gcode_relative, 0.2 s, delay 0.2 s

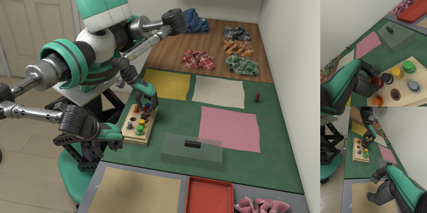R 446 -398 977, 0 1 -100, 24 97 1, 33, tips 15 23 125, 23 71 126, 6 71 125, -10 40 66, -21 39 59. L 385 -76 911, 0 0 -100, -90 -44 0, 17, tips 15 -30 124, 23 -59 125, 6 -64 125, -10 -43 56, -22 -42 51. Base. Camera 889 -875 1643, -38 70 -60, 86 51 5

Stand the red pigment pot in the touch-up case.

T1 G91 G1 X0.0 Y0.0 Z0.0 A0.0 B0.0 C0.0 S33.4
T2 G91 G1 X0.5 Y-0.1 Z-3.1 A0.0 B0.0 C0.0 S1.7
